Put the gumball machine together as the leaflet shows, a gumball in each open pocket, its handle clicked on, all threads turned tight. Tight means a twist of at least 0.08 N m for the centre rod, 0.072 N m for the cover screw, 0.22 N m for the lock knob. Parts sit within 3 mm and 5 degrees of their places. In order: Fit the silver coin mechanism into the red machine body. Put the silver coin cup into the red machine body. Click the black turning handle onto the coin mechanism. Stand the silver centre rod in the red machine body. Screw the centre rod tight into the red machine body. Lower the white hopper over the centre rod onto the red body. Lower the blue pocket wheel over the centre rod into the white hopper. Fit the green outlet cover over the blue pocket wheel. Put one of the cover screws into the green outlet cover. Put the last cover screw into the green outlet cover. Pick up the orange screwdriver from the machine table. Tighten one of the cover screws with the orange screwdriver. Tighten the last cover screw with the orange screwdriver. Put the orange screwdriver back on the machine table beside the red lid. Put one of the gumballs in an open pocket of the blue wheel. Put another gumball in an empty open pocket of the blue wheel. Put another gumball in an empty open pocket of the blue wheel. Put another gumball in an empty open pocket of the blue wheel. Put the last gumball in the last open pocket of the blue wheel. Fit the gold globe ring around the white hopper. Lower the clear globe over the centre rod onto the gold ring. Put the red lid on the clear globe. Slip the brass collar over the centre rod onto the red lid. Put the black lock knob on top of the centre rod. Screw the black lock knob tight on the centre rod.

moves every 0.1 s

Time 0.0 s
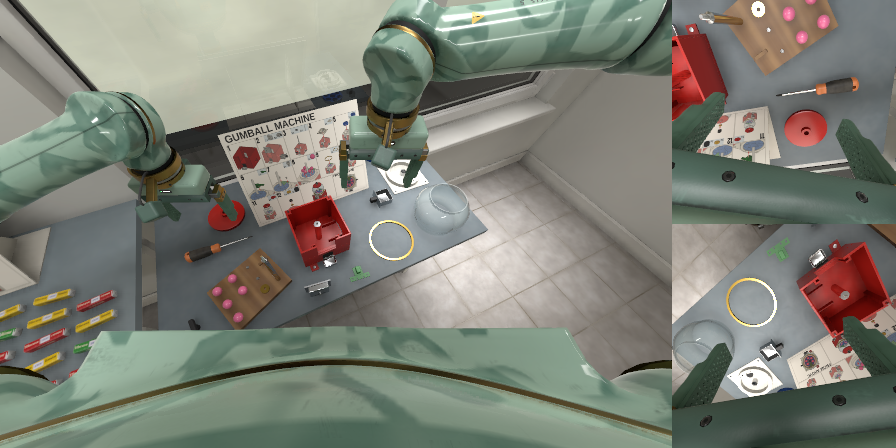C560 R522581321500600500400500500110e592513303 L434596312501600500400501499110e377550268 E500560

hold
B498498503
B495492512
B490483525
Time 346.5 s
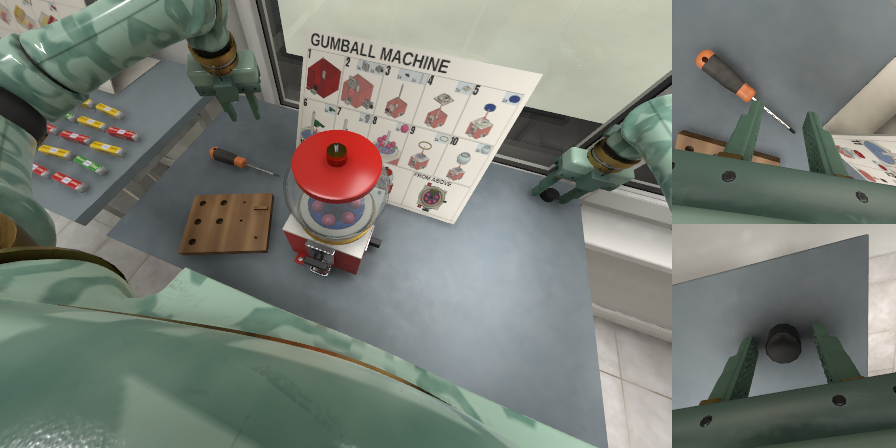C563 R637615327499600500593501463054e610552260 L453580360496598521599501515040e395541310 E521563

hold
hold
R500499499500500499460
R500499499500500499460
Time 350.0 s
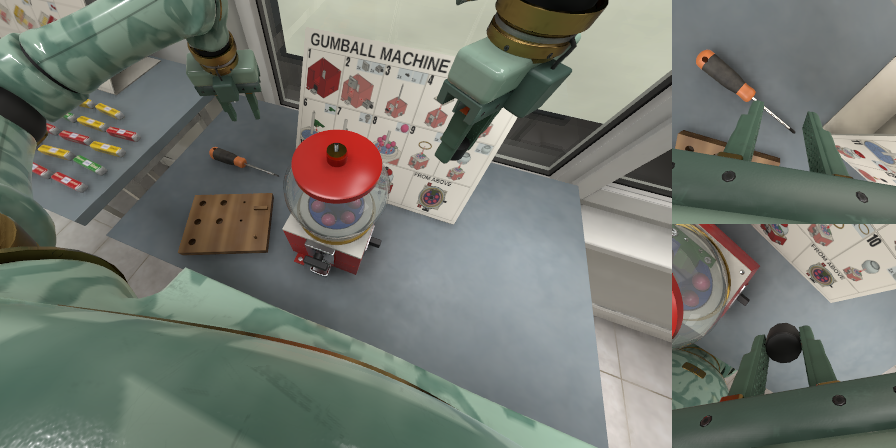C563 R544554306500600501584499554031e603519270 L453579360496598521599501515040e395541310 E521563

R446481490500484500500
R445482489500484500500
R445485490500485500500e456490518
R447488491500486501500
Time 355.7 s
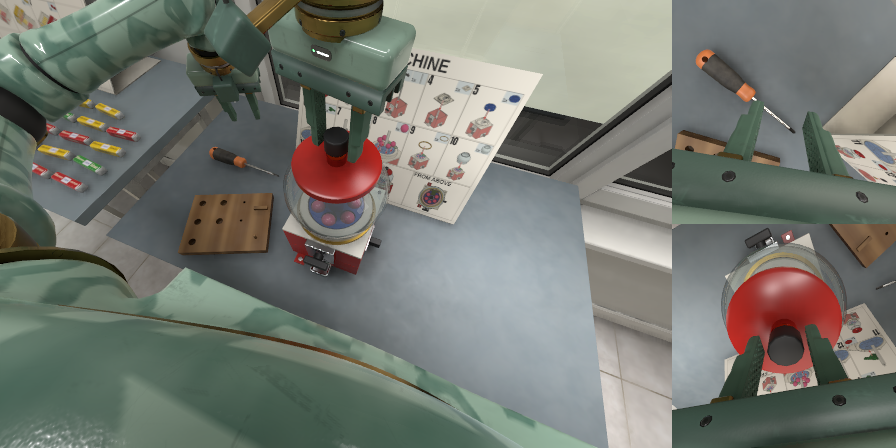C563 R504548303500600501418499557042e567481269 L453579360496598521599501515040e395541310 E521563

R500500500500509500500
hold
R500499499500500500500
hold
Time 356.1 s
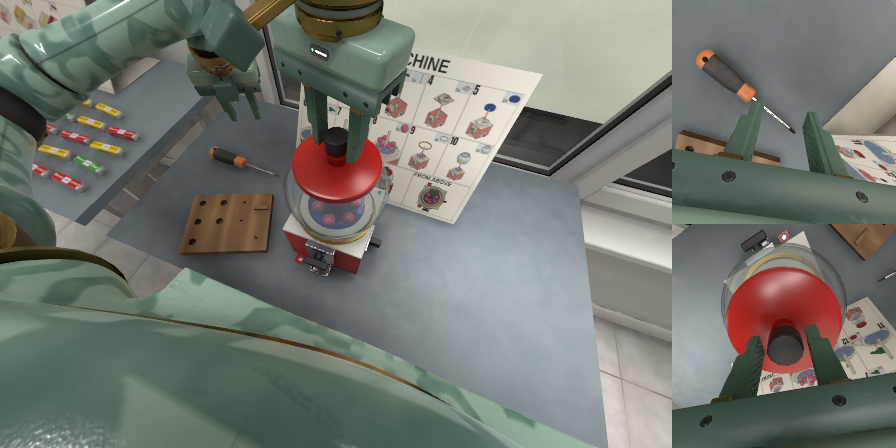C563 R504548303499600500421499561042e567482269 L453579360496598521599500515040e395541310 E521563

hold
R500500499500478500500
R500500499500457500500
R500500500501447500500
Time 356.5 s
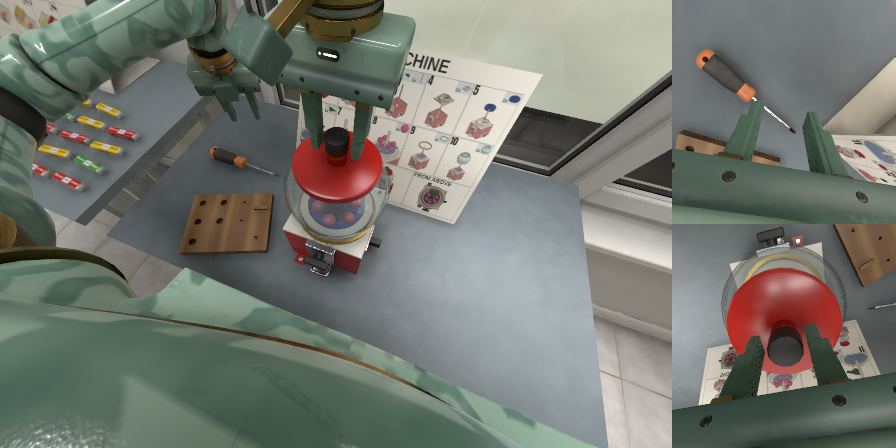C563 R504549303499600500403499526042e569485271 L453579360496598521599500515040e395541310 E521563

R500500500501446500500
R500500499501447499500e507528514
R500499499500446499500
R500500500500446499500
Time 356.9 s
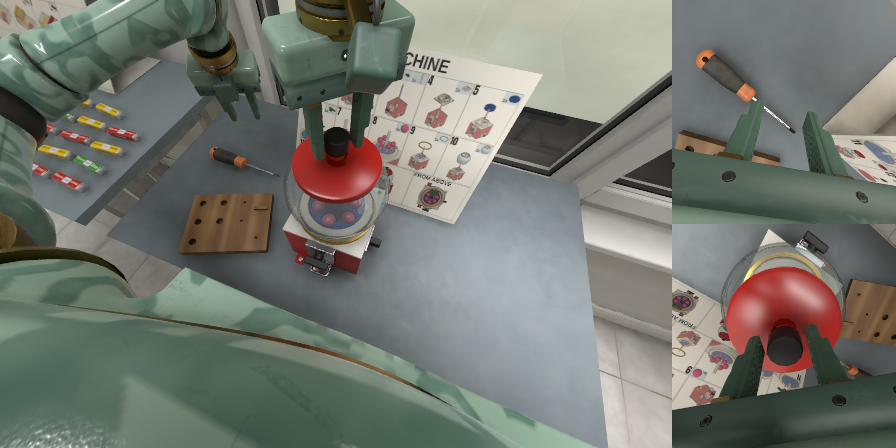C563 R504548303499600500409500459042e572497277 L453579360496598521599500515040e395541310 E521563

R499500500500447500500
R500500499501448500500
R500499499501447500500e498526509
R500500499501447499500
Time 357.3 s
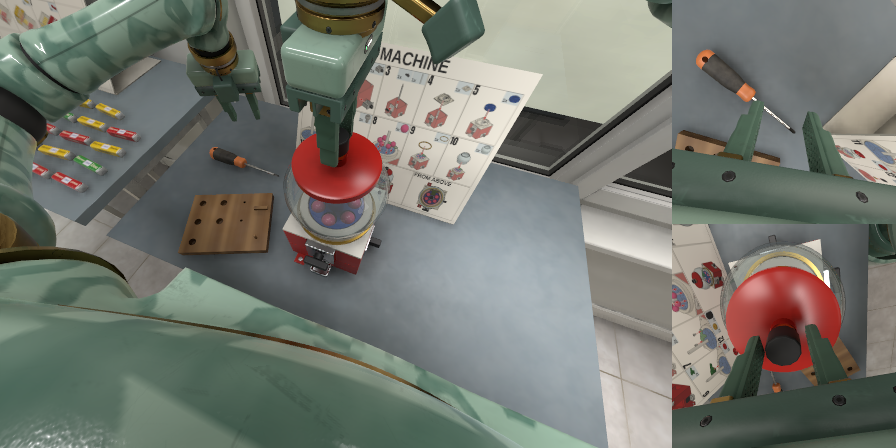C563 R503548303499600500473500404042e572507281 L453579360496598521599501515040e395541310 E521563

R500500500501447499500
R500500500501447499500
R500500499500447500500e497512503
R500500499500447500500e499503501
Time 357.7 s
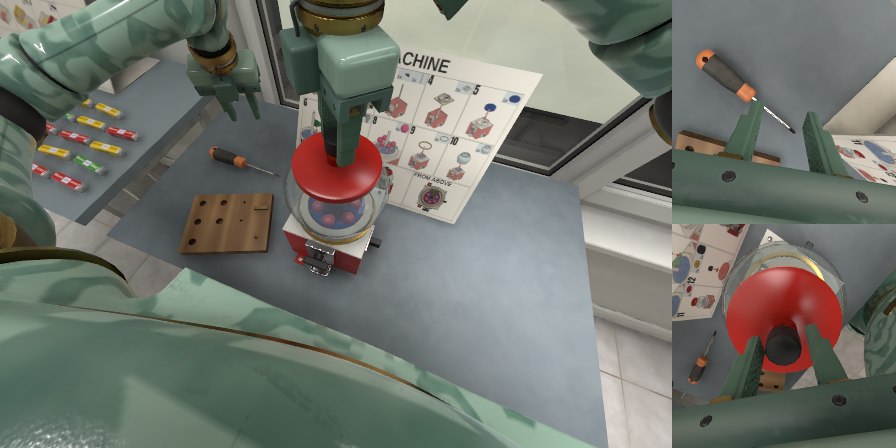C563 R503549303499600500547500412042e570515283 L453579360496598521599501515040e395541310 E521563

R500499499501447499500e499499500
R500499499501446499500e499500500
R500499499501446500500e500500500
R500500499500446500500e501501500
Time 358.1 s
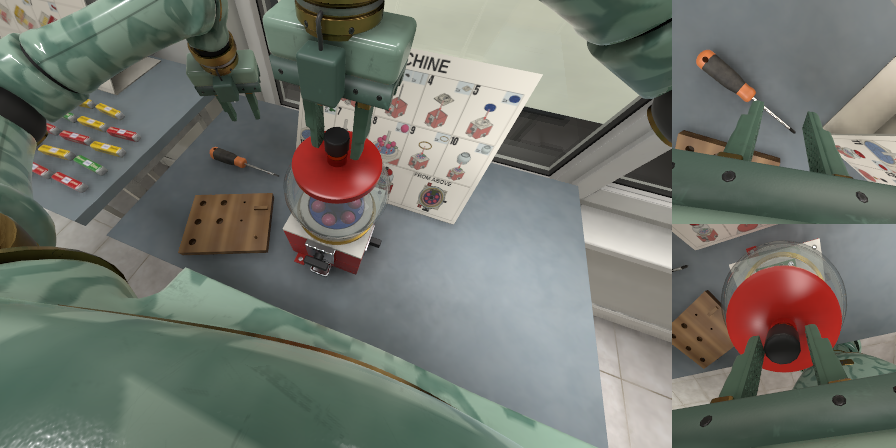C563 R504549303500600500592501461042e570515283 L453579360496598521599500515040e395541310 E521563

R500500500501447500500e500500500
R500499500501447500500e500500500
R500499499501447500500e500500500
R500500499500446500500e501501500
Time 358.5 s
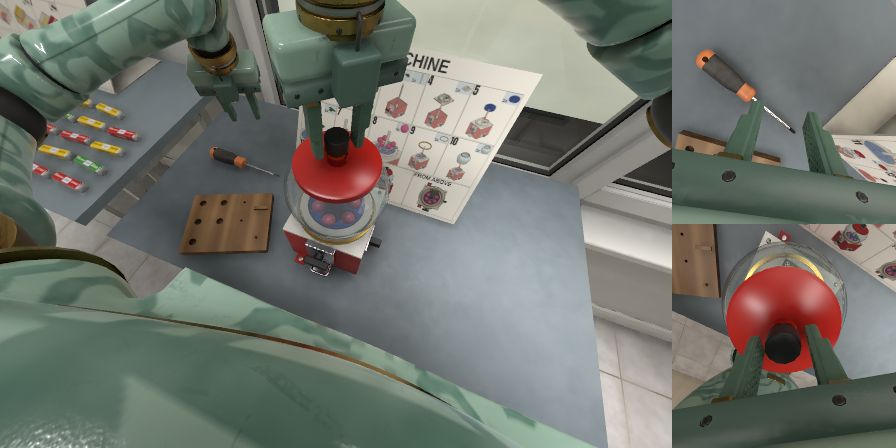C563 R504549303499600500589500545042e570515283 L453580360496598521599501515040e395541310 E521563

R500500499500449500460e501501500
R500500499500463500460e500498500
R500499499501479500467
R500499500501491500500e501496499
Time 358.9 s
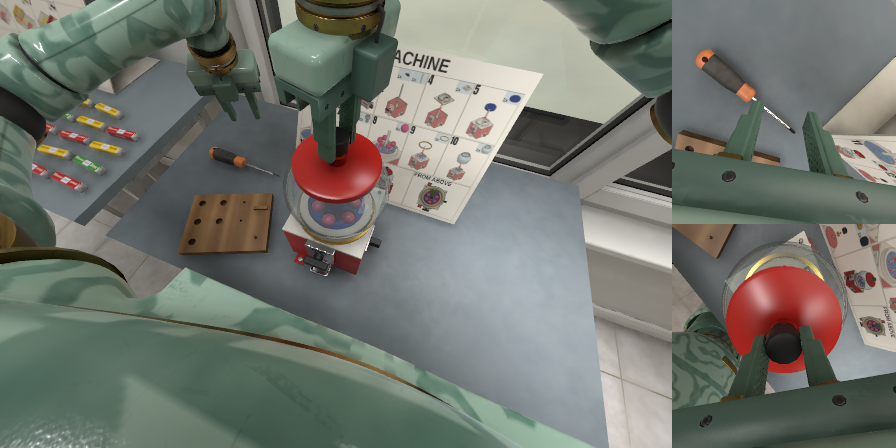C563 R503548303499600500561500579031e570515283 L453579359496598521599501515040e395541310 E521563

hold
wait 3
R500499499
hold
hold
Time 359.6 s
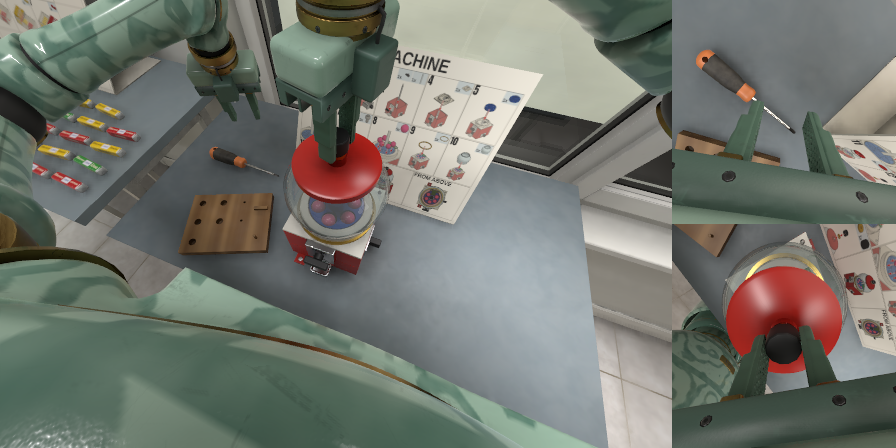C563 R504549303499600500559500581030e571514283 L453579360496598521599501515040e395541310 E521563

R500499499500522500500
R500499499500543500500
R500499499499553500500
R500499499499554500500
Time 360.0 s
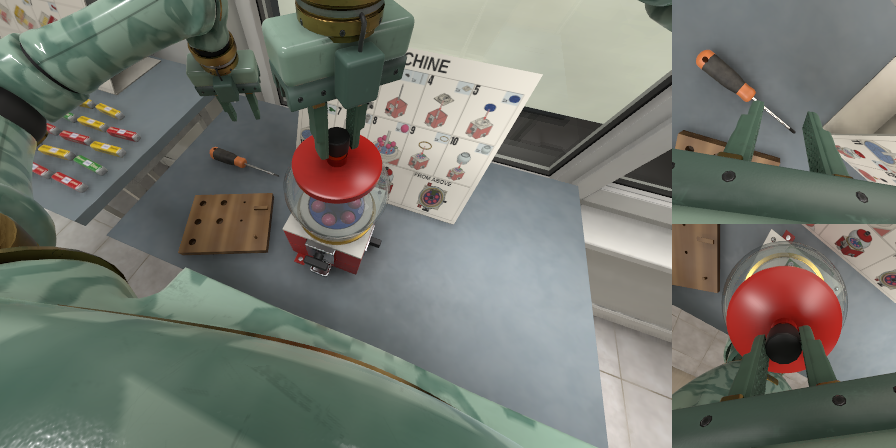C563 R504549303499600500594501534030e572507281 L453579360496598521599501515040e395541310 E521563

R500499499499553500500
R500499499499554500500
R500500499500553500500
R500500499500554500500
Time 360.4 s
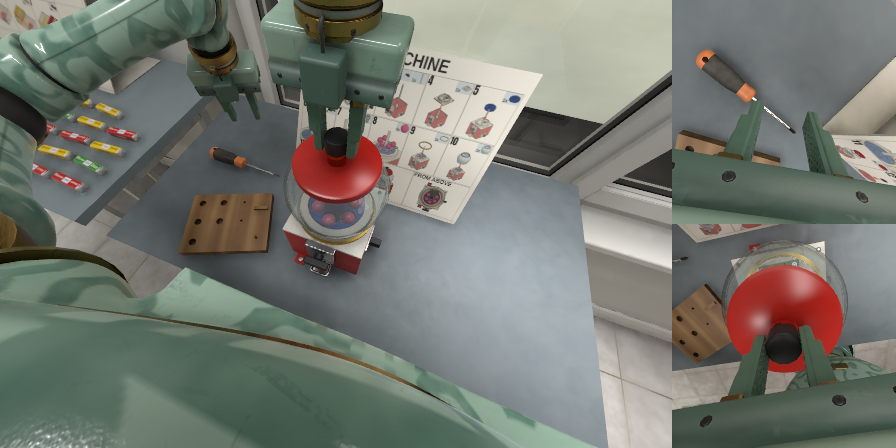C563 R503549303500600501591501459030e572496277 L453579360496598521599501515040e395541310 E521563

R501500499499553500500
R501500499499553500500
R501500499499554500500
R501500499500553500500
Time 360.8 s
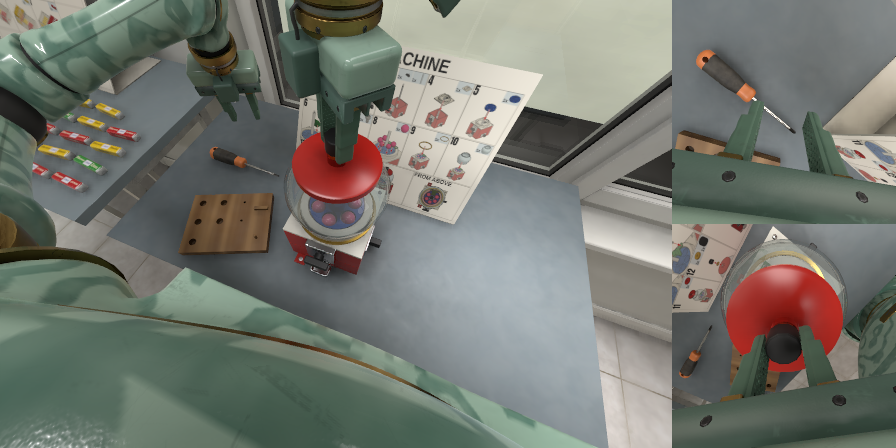C563 R503549303499600501536501407030e569486272 L453580360496598521599500515040e395541310 E521563

R501500499499553500500e495485490
R501500499499553500500e497495497
R501500498499554500500e500500500
R501500498499553500500e502502501
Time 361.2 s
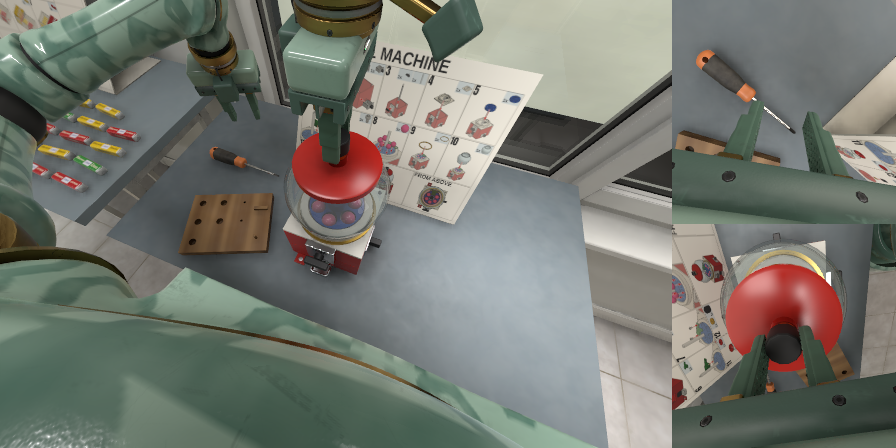C563 R503549303499600501461501408030e568482269 L453580360496598521599500515040e395541310 E521563

R501500498499553500500e502501500
R501500498499554501500e501501501
R501500498499553501500e500501501
R501500497499553501500e502502501
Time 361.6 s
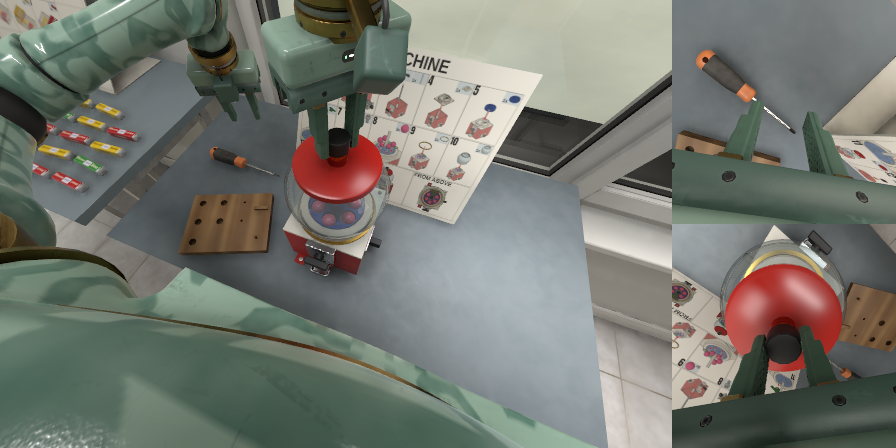C563 R503549303500600501408500462030e567482269 L453580360496598521599500515040e395541310 E521563

R501500497499554501500e502502501
R500500497499553501500e501500500
R500500497499553501500e500500500
R500500497499550501511e501500500
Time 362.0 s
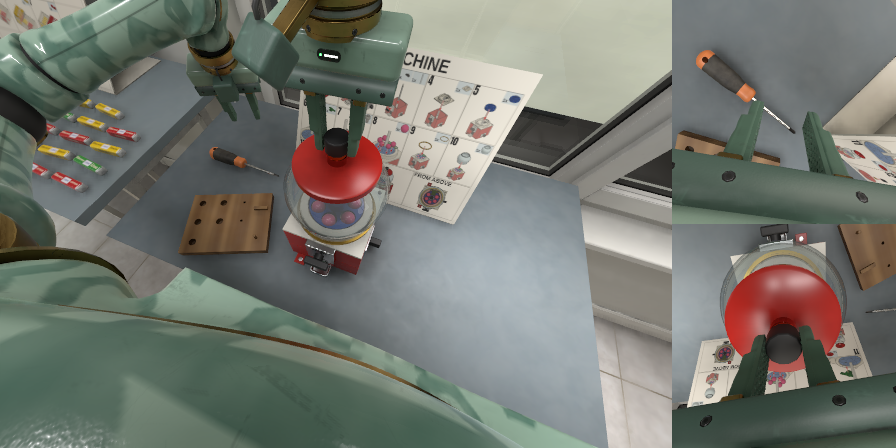C563 R504549303500600501404500528030e567482269 L453579360496598521599500515040e395541310 E521563

R500500497499536501500
R500500498500521501500e503502501
R500500499500508501500
R500500500
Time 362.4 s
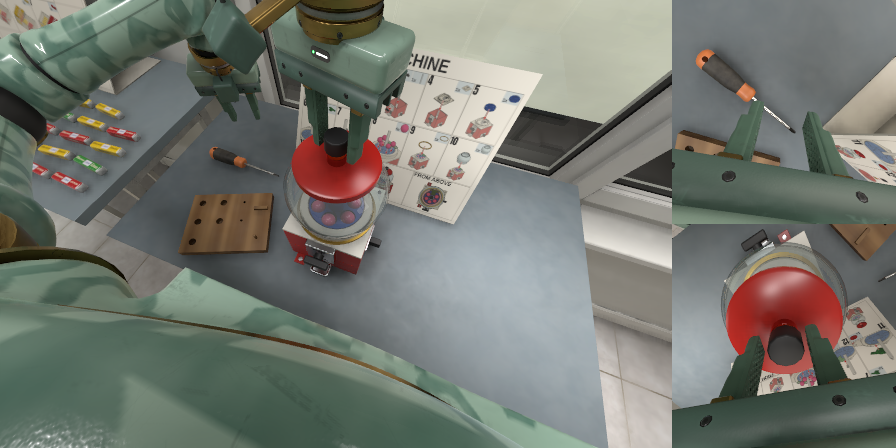C563 R504549303499600501421499561041e567482269 L453579360496598521599501515040e395541310 E521563

hold
R499499499500500500500
hold
hold
hold
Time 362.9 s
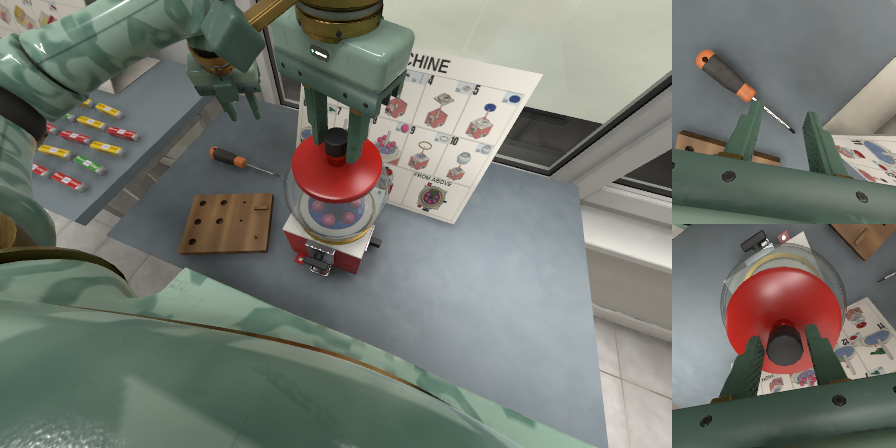C563 R503549303499600500421499561041e567482269 L453579360496598521599501515040e395541310 E521563

hold
R500499499500478500500
R500499499500457500500
R501500500501447500500
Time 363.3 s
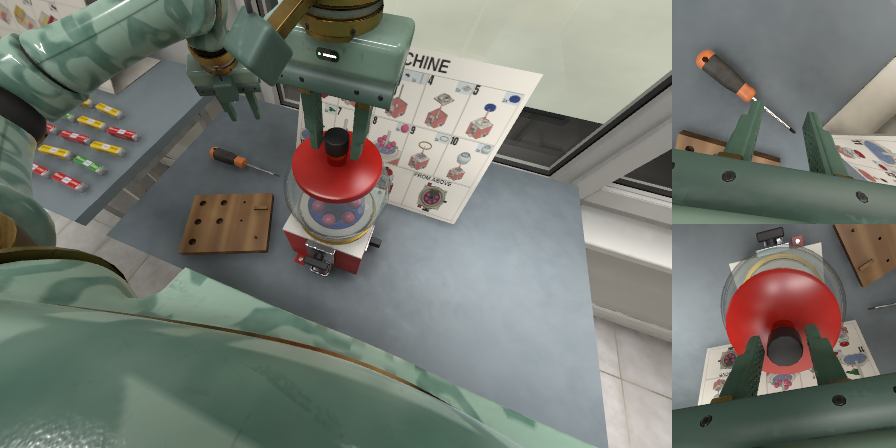C563 R503549303499600500406499535041e569486272 L453579360496598521599500515040e395541310 E521563

R501500500501446500500
R500500499501447499500
R499499499501447499500
R499500499500446499500
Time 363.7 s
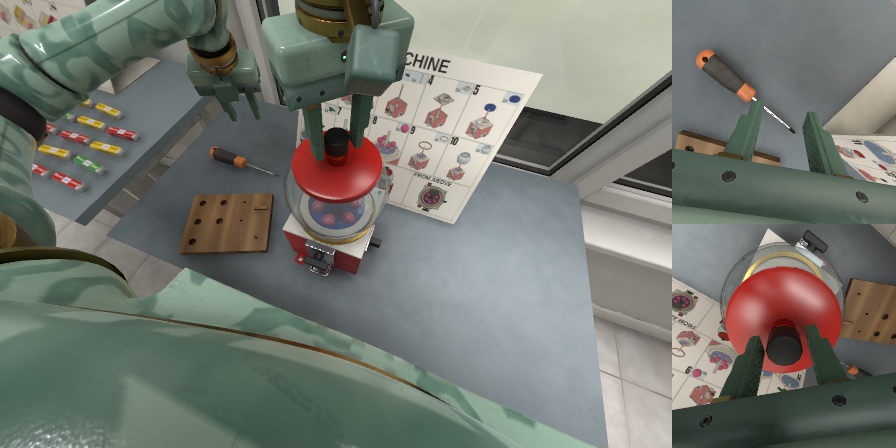C563 R503549303499600501413500451041e572496277 L453579360496598521599500515040e395541310 E521563

R500500499500447499500e500527511
R500500500501447500500
R500499500501447500500
R500500499501446499500
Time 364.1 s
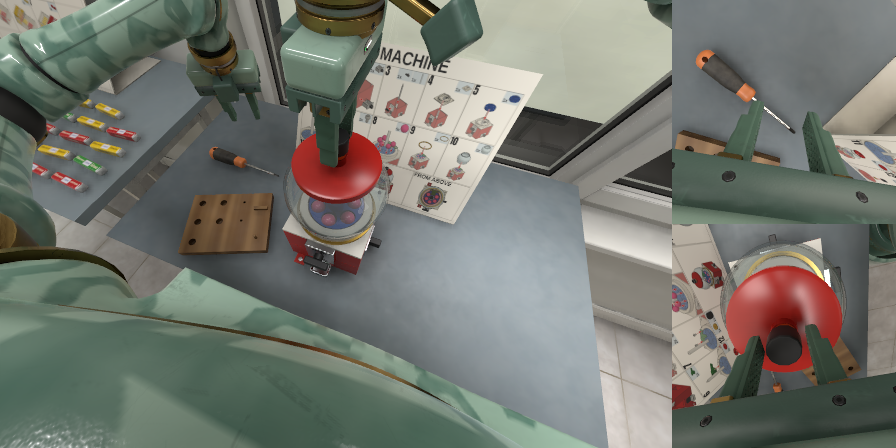C563 R503549303499600500472500404041e572507281 L453579360496598521599501515040e395541310 E521563

R500500499501446499500e496526507
R500500499500447499500
R500500500500447499500e496511503
R500500499501446500500e498501501
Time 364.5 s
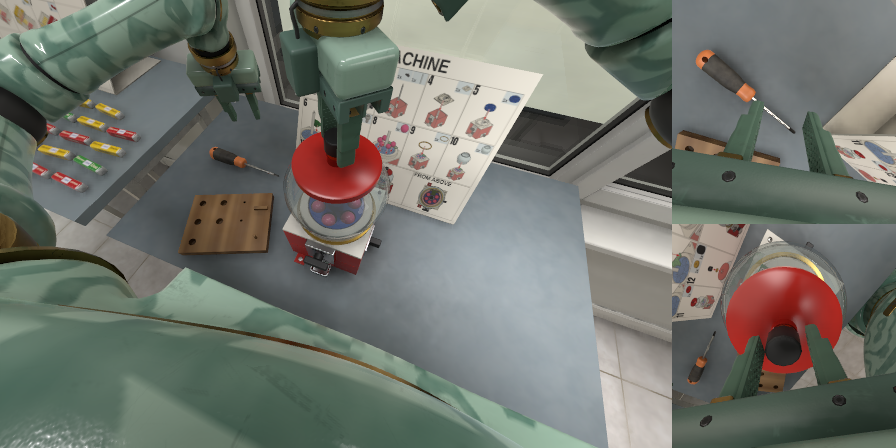C563 R503549303500600500547500412041e570515283 L453579360496598521599501515040e395541310 E521563

R500499499501447500500e500499500
R500499499501447500500e500499500
R500500499501447499500e500499500
R500500499501446499500e500500500
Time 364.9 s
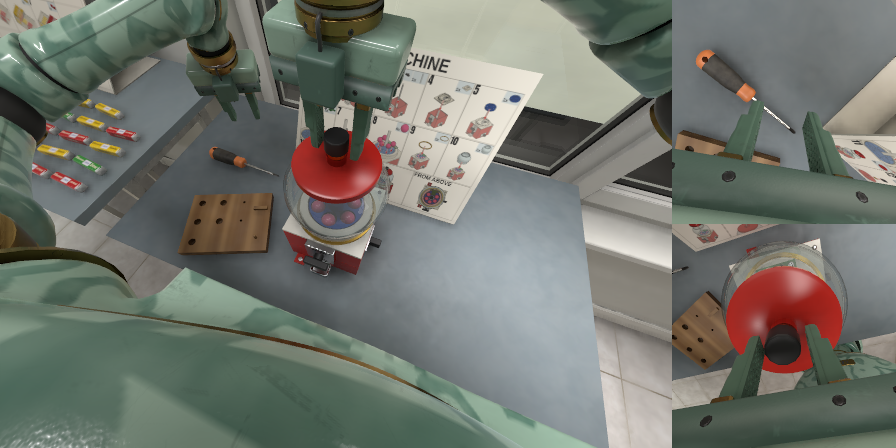C563 R503549303499600501592501460041e570515283 L453579359496598521599501515040e395541310 E521563

R500499499500446500500e500500500
R500499499500446500500e500501500
R500499500500446500500e500501500
R500500500501446500500e500501500
